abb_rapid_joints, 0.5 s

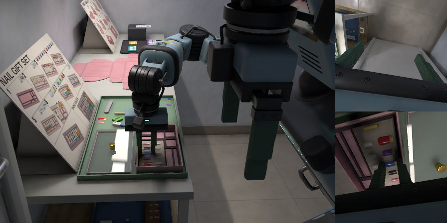R joints 142 39 -101 107 -79 85 -25, 508 -165 26, 0 0 -100, 100 3 0, 25. L joints 27 141 47 99 146 -103 42, 387 261 332, 0 0 -100, 0 100 0, 110. Torso joints 248. Base. Camera 494 582 536, -5 -88 -46, -100 5 2
T_ROB_R: MoveAbsJ [142.3,38.6,-101.1,107.4,-78.9,85.1,-24.7], vmax, fine, tool0;
T_ROB_R: g_MoveTo 24.8;
T_ROB_L: MoveAbsJ [27.0,140.8,46.7,98.6,145.7,-102.7,41.9], vmax, fine, tool0;
T_ROB_L: g_MoveTo 110.0;
Set_torso [247.6];
Set_base [0.0,0.0,0.0];

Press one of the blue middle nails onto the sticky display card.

T_ROB_R: MoveAbsJ [142.2,38.5,-101.1,107.6,-79.0,85.0,-24.5], vmax, fine, tool0;
T_ROB_R: g_MoveTo 27.6;
Set_base [0.1,0.0,0.0];
